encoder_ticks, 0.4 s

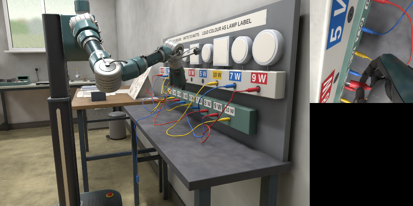R joints 18 49 -12 110 74 -80 133, 518 -182 983, 35 88 -31, 2 -34 -94, 2, tips 18 34 107, 18 56 109, 6 46 63, -10 44 56, -22 42 51. Torso joints 752. Base. Camera 124 -1269 1085, 22 96 -18, 97 -23 -3
2248,2609,1907,3296,2896,1135,3558,2,18,34,107,18,56,109,6,46,63,-10,44,56,-22,42,51,752,0,0,2048

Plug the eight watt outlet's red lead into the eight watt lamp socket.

2248,2609,1907,3296,2895,1135,3558,0,18,42,103,20,48,104,6,46,63,-10,43,56,-22,42,51,752,0,0,2048
